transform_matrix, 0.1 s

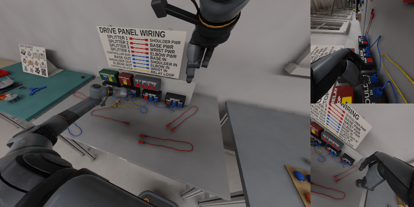R 437 28 443, 0 0 -100, 100 0 0, 16, tips 17 24 124, 26 69 125, 6 44 75, -13 40 67. L 629 425 101, 77 -3 -63, -12 97 -20, 16, tips 16 -23 124, 25 -68 125, 6 -44 75, -13 -40 67. Base. Head 20 44. Camera 128 29 598, 67 25 -70, 35 -94 0
right matrix: 0.000 1.000 -0.001 0.437 1.000 0.000 0.000 0.028 0.000 -0.001 -1.000 0.443; gripper: 0.016; thumb: 0.017 0.024 0.124; index: 0.026 0.069 0.125; middle: 0.006 0.044 0.075; ring: -0.013 0.040 0.067
left matrix: -0.621 -0.124 0.774 0.629 -0.232 0.972 -0.031 0.425 -0.748 -0.199 -0.633 0.101; gripper: 0.016; thumb: 0.016 -0.023 0.124; index: 0.025 -0.068 0.125; middle: 0.006 -0.044 0.075; ring: -0.013 -0.040 0.067
base: 0.000 0.000 0.000
head: 0.355 0.769

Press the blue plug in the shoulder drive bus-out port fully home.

right matrix: 0.000 1.000 -0.001 0.436 1.000 0.000 0.000 0.028 0.000 -0.001 -1.000 0.443; index: 0.025 0.069 0.125
left matrix: -0.620 -0.129 0.774 0.648 -0.232 0.973 -0.024 0.426 -0.749 -0.194 -0.633 0.099; thumb: 0.016 -0.024 0.124; index: 0.026 -0.069 0.125; middle: 0.006 -0.044 0.074
